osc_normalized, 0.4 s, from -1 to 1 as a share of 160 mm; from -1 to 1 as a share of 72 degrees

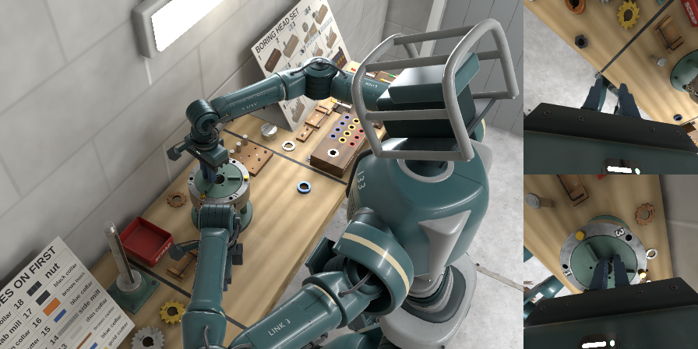R 526 24 159, 0 0 -100, 98 -21 0, 12. L 313 270 199, 0 0 -100, 52 -85 0, 30. Base. Camera -70 725 1219, 35 -55 -76, -85 -53 0

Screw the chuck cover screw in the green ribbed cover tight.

[0.002, -0.001, 0.004, 0.000, 0.002, 0.701, 0.78, 0.000, 0.000, 0.000, 0.000, 0.000, 0.000, 0.46, 0.000, 0.000, 0.000]
